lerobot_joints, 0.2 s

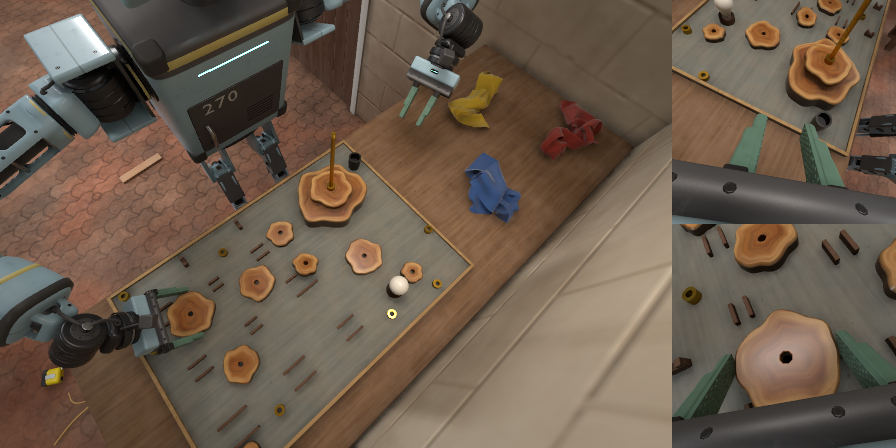R joints 104 81 -108 96 -49 58 -80, 424 -394 36, 10 64 -76, 97 -23 -6, 102. L joints 131 83 -110 117 -53 59 -49, 416 291 202, 20 -68 -70, -96 -27 0, 36. Torso joints 476. Base. Camera 706 -228 794, -29 29 -91, 64 76 4
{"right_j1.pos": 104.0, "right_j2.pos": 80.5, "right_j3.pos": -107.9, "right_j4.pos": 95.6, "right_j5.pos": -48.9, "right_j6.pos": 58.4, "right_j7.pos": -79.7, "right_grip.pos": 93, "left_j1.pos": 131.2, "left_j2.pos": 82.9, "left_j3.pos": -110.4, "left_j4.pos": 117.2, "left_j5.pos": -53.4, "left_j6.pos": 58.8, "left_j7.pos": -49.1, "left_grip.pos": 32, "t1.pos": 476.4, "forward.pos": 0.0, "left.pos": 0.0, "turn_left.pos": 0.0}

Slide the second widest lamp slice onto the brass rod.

{"right_j1.pos": 105.2, "right_j2.pos": 81.4, "right_j3.pos": -107.0, "right_j4.pos": 96.8, "right_j5.pos": -49.7, "right_j6.pos": 59.8, "right_j7.pos": -77.7, "right_grip.pos": 84, "left_j1.pos": 131.2, "left_j2.pos": 83.0, "left_j3.pos": -110.3, "left_j4.pos": 117.2, "left_j5.pos": -53.4, "left_j6.pos": 58.8, "left_j7.pos": -49.1, "left_grip.pos": 32, "t1.pos": 476.4, "forward.pos": 0.1, "left.pos": 0.0, "turn_left.pos": 0.0}
